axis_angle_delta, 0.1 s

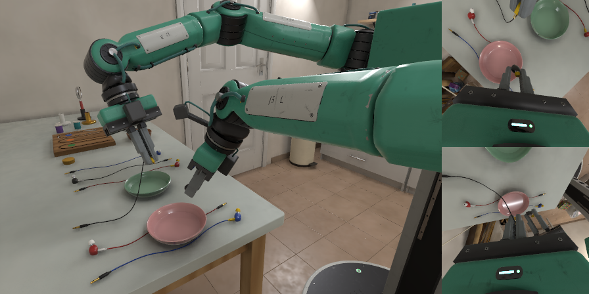R 701 -158 146, -28 32 -90, -92 -36 15, 4. L 621 -110 85, 38 -31 -87, -61 -79 1, 19. Camera 714 341 358, -30 -88 -37, -94 33 -1

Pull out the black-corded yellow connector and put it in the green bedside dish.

right position: 3.8 -0.9 4.1; rotation: 0.22 -0.98 0.00 7.8; gripper: 0.0
left position: 0.0 0.0 0.0; gripper: 0.0
